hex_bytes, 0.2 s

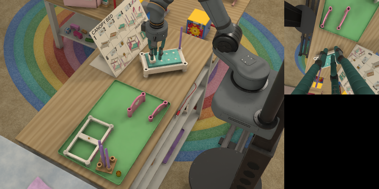R 58 1232 1216, 0 100 0, -84 0 -55, 28. Base. Camera 1496, -1 78 62, 100 1 0

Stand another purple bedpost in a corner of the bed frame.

91CA2C8097FB80F7C1C8D800800800
